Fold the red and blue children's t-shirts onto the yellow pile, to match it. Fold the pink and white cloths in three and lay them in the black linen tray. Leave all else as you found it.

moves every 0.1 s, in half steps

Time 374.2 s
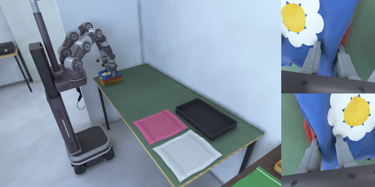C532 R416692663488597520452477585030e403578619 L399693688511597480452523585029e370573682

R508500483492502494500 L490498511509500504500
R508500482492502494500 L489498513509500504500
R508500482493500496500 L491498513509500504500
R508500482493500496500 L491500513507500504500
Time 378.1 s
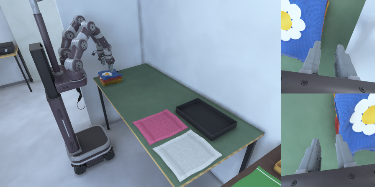C532 R416672647501600501449500586030e394560608 L387673693500600501448499586029e358555671

R463470476 L470470464
R473480482 L479478472
R483488488 L485486483
L494494491
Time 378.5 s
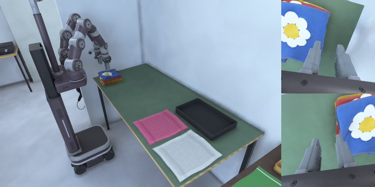C532 R410667643501600501449500586030e389555604 L382668687500600501448499586029e353551666

R498498499
hold
hold
hold
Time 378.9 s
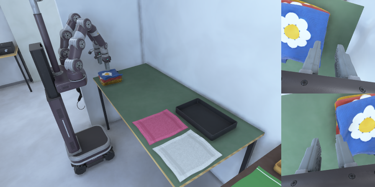C532 R410667643500600501449500586030e389555604 L382668687500600500448499586029e353551666

B500497500
B501491500
B501484500
B501478501
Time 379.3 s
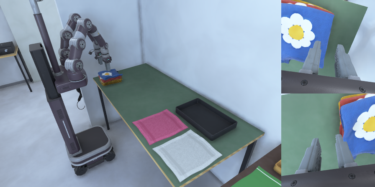C532 R412667640500600500449500586030e391555601 L385668684500600500448500586029e355551663

B502473501
B503467501
B503461501
B503456501
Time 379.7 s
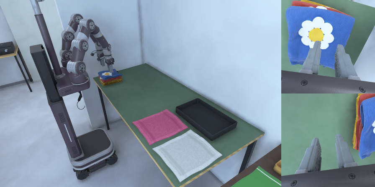C532 R421667627500600500448500586030e399555590 L393668671500600500448500585029e362551651

B503451501
B503447502
B504442502
B505439502
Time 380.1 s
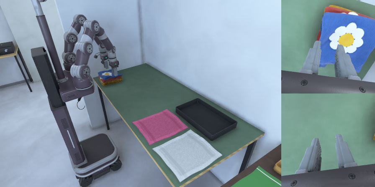C532 R434667607501600500448500585030e412555571 L406668651500600500448499585029e375551632

B505436502
B504433502
B504431502
B505429502
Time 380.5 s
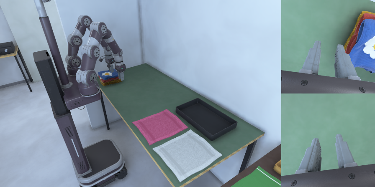C532 R450667583500600500447500585030e428555547 L422668626500600500447499585029e391551608

B505428502
B505427502
L500498498 B505428502
B505428502
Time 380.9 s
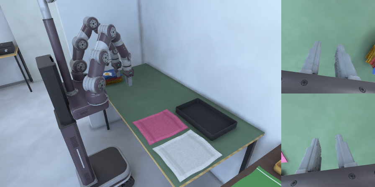C532 R468667557500600501447500585030e446555521 L440668600499600501447499585029e408551582

B505429502
B505431502
B505434502
B504436502
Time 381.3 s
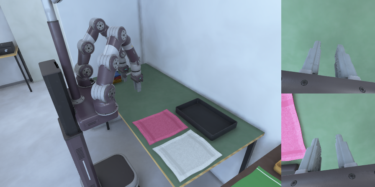C532 R485667532500600501446500584030e463555496 L456668576499600501446499584029e425551557

B504439502
B504443501
R498498499 B504448501
B503452501
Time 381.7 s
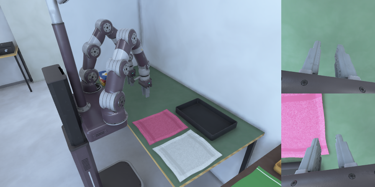C532 R499667513500600501446500584030e478555475 L470668556499600501446499584029e440551536

B503457502
B503462501
B502467501
B502473501
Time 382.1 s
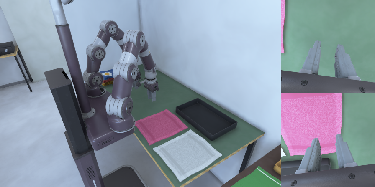C532 R508667500500600501446500584030e488555461 L479668543499600501445499584029e449551522

B502479501
B501486500
B500492500
hold
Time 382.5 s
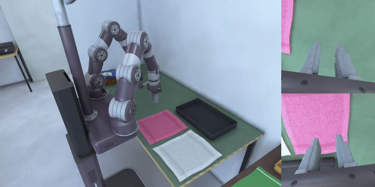C532 R511667495500600501445500584030e492555456 L482668538499600501445499584029e453551516

hold
hold
hold
hold
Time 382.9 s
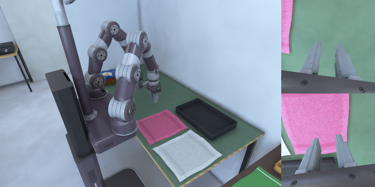C532 R511667496500600500445500584030e492555456 L482668539500600500445499584029e453551516

hold
hold
hold
R501502496500496500504 L500500494500504500504
R502504491500490500500 L503502489500510500500
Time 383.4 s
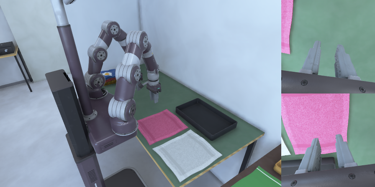C532 R511667496500600500444500583031e492555456 L482668538500600500446499584029e453551516

R502510483502484500500 L506508482502518500500
R504514476502476500500 L508512473501526498500
R505518470501468498500 L508514467500532498500
R504522466501466498500 L510514465500536498500
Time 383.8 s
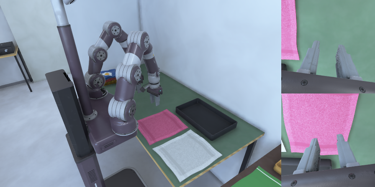C532 R512670491501600502431500572034e493556455 L484671533500600501463499593033e456552515

R503522464500464500500 L509516463501538498500
R504520466500464500500 L507516461502538500500
R501520465501464498500 L507516463502538500500
R501520463501464498500 L505516464500538498500
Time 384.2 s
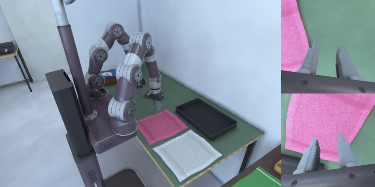C532 R513676484501600502414500550034e496557455 L486675526501600502491498600033e459553512

R499520463500464498500 L501518463500538498500
R497520464500464498500 L500518461501538498500
R497520462501464498500 L500518461501538498500
R497518462501464498500 L499518463501536498500
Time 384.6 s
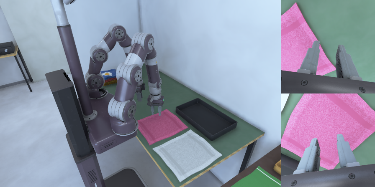C532 R513680476502600503403501525034e499558454 L486679518503600502520498598033e463555509

R495518462500464498500 L497518464501536498500
R493518465500462498500 L495518462500538500500
R491518463500462498500 L493520463500538500500
R490518461500464498500 L493520465501538498500
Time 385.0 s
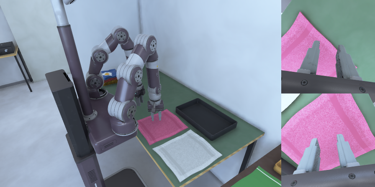C532 R512685468503600504400503496034e501560453 L485683510504600501547497588033e467558505

R490518461501464498500e508512490 L491518465501538498500e512508489
R491516463501464498500 L491518465501538498500e522514480
R489514464499464496500 L489520464502536500500
R489514464499464496500 L487520466502536500500
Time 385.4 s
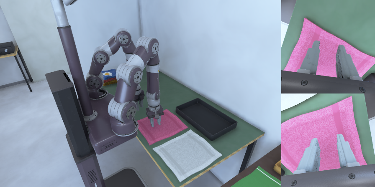C532 R510689460504600505405505469034e503562452 L483688503506600501570495571033e471561501

R488512468500468498500 L486518470501534498500
R487510472500474498500 L488514476501530498500
R491506480500482498500 L492510484500520500500
R495504487500488498500 L493506489500512500500
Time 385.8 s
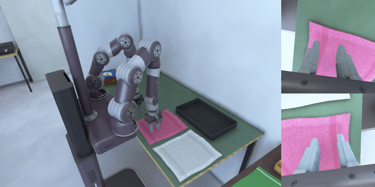C532 R508692454504600505413506451034e506565451 L481691498507600501584494554033e474564497

R497500495 L497502495
hold
hold
hold
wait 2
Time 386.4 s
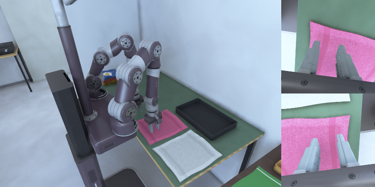C532 R508692453505600505415507448034e506565451 L481692497507600501585494552033e475565497

hold
L498498500
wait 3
R493502498 L495502497
R488506495 L490506494500502500500
R483512490500502500500 L485512489
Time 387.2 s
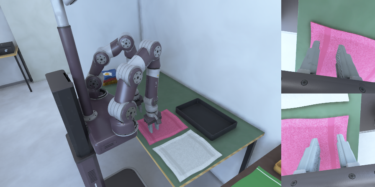C532 R507693453505600505415507448034e506566452 L480693497507600501585494552033e475565496

R478518487 L480518486500504500500
R473524484500504500500 L478524487
R473528484 L478528487500504500500
R479530489500504500500 L481532488500504498500
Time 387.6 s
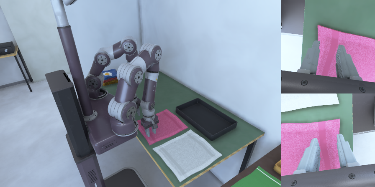C532 R502698450505600505413507450034e507572456 L476698494507600501587494549033e479571494

R485532491500504502500 L485534491500504498500
R490532494 L493534496500504500500
R495534497 L497534497
R498532500 L498532499
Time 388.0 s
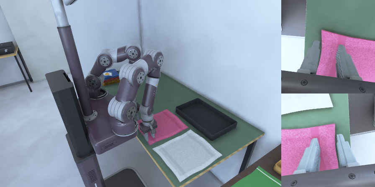C532 R500706449504600505412506452034e510582461 L475706493507600500588494547033e484580493

R498528500 L498528500
R498518499 L498520500
R498510499 L498512499
R500504498 L498506499
